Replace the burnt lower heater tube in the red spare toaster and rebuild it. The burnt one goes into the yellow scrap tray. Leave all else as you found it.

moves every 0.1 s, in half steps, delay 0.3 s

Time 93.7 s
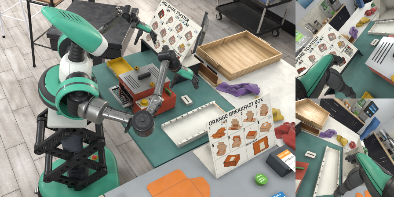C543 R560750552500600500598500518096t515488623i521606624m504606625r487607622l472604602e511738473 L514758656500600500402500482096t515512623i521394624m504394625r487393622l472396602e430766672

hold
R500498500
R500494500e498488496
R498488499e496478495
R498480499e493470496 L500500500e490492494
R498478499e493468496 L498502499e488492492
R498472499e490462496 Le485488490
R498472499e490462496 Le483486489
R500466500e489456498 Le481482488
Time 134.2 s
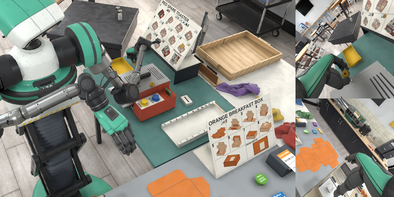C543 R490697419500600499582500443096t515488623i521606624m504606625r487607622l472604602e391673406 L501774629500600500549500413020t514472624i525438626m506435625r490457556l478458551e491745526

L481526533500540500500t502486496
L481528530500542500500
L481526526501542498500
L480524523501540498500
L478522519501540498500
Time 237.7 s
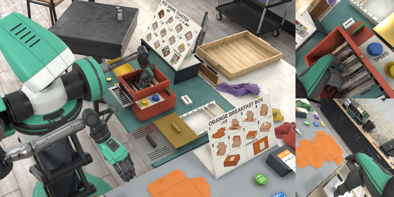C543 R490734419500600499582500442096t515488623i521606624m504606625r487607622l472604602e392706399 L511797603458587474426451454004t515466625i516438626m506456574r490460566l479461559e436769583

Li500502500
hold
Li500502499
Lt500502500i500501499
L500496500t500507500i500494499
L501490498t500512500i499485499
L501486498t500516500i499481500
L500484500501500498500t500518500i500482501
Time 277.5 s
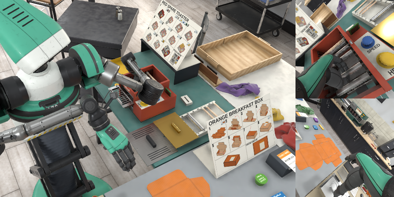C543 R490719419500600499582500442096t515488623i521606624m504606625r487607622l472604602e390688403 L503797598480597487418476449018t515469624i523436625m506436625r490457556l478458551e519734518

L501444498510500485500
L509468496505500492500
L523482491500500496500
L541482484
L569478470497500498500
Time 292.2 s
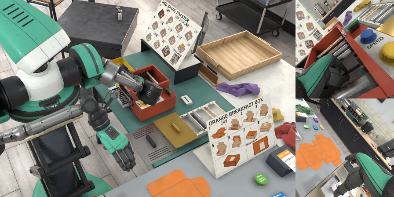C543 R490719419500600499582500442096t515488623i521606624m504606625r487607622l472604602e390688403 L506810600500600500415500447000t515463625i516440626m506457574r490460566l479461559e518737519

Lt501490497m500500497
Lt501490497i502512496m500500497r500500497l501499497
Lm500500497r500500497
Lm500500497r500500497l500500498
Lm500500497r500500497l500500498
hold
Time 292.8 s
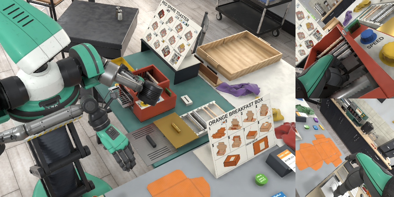C543 R490719419500600499582500442096t515488623i521606624m504606625r487607622l472604602e390688403 L506810600500600500415500447000t515463624i516443625m506456571r490460563l479461556e518737519

Lt501495498i501506498m500500499r500500499
Lt500499500i500499500m500500502r500500501l500500501
Lt500501500m500500502
Lt500502500i500499500
Lt500502500i500499500r500500501
Lt500503500i500498500
Lt500505500i499495499m500500502r500500502l500500502
Li499496499l500500503
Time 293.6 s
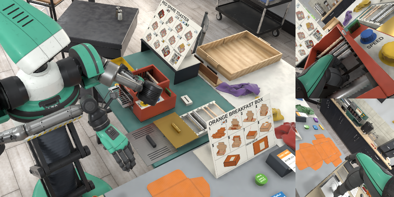C543 R490719419500600499582500442096t515488623i521606624m504606625r487607622l472604602e390688403 L506810600500600500415500447001t515464624i516440626m506456569r491460560l479460555e518737519

Lt500503500i499498500m500500502r500500502
Lt500502500m500500502r500500502
Lm500500502l500500502
L500502500m500500502r500500502
L500504500t500496500i501506500m500500502r499500502l501501502
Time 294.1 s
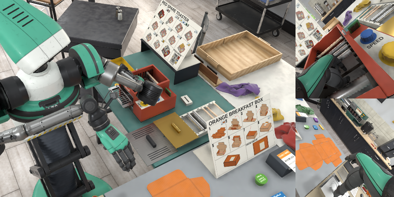C543 R490719419500600499582500442096t515488623i521606624m504606625r487607622l472604602e390688403 L506810600500600500415500447008t515469624i515436625m506456572r491460563l478460557e518737519

hold
Li501506500
Lt500497501i501506500
Lt500497500i500501499
Lt500496500
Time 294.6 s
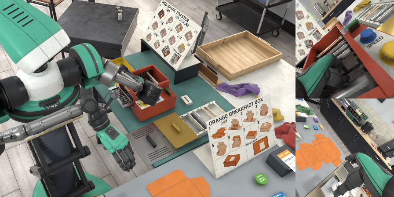C543 R490719419500600499582500442096t515488623i521606624m504606625r487607622l472604602e390688403 L506810600500600500415500447003t515466624i516440626m506456574r490460566l479461560e518737519

Lt500499500i500504499
Lt500495498i501509498m500500499l500500499
Lt500491497i502514497m500500497r500500497l500500497
Lt501489496i503515495l501500497
Li502514495m500500497r500500497
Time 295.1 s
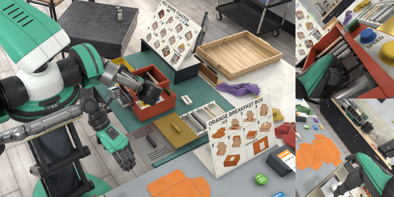C543 R490719419500600499582500442096t515488623i521606624m504606625r487607622l472604602e390688403 L506810600500600500415500447000t515464625i516441626m506456575r490460566l479461560e518737519

Lm500500497r500500497l501499497
Lm500500497
Lm500500497r500500497l500500498
Lm500500497r500499497l500500498
L497494501
L498474499m500500497r500499498l500499498
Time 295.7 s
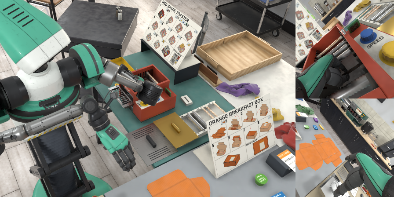C543 R490719419500600499582500442096t515488623i521606624m504606625r487607622l472604602e390688403 L506811600500600500415500447000t515463624i516443626m507456569r490460561l479460555e518737519

L498450499
L498428499m500500497r500499498l500499498
L498416499e506480490
L498402499e506478490
L500390500m500499499r500498499l500499499
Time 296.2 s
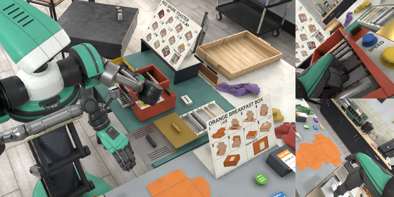C543 R490719419500600499582500442096t515488623i521606624m504606625r487607622l472604602e390688403 L506804600500600500415500447000t515463624i516443626m507456565r490459558l478459552e519736518

L500384500
L500392500
L500428500
hold
hold
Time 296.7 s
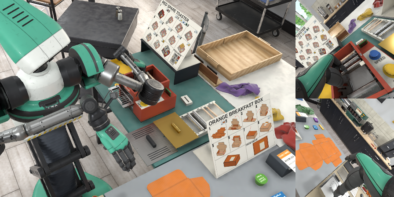C543 R490719419500600499582500442096t515488623i521606624m504606625r487607622l472604602e390688403 L506778600500600501416500446000t515464624i516444626m507455563r490457556l478458551e519732515

hold
hold
hold
Le487536499
Le468574498
Le452596500
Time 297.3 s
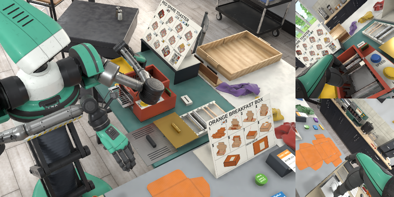C543 R490719419500600499582500442096t515488623i521606624m504606625r487607622l472604602e390688403 L506772600500600500415500447000t515464624i516444626m507455563r490457556l478458550e520732516

Le445594505
L498500499e440590509
Le435584513
L498500499e430578517
Le423572520
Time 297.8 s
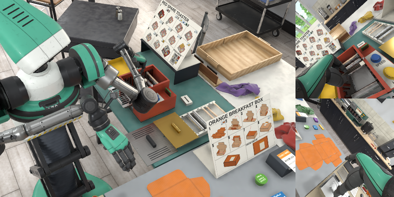C543 R490719419500600499582500442096t515488623i521606624m504606625r487607622l472604602e390688403 L506772600500600500415500447000t515464624i516444626m507455563r490457556l478458550e512748516

Le418566524
Le415560529
L498502499e413554532
Le411546536
L498500499500500500500e407538538
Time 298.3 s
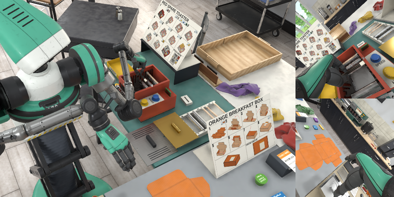C543 R490719419500600499582500442096t515488623i521606624m504606625r487607622l472604602e390688403 L506772600500600501415500447000t515464624i516444626m507455563r490457556l478458550e493768521

L500500500498500499500e389538548
Le381530552
L497500501498500499500e426512534
Le463504517
hold
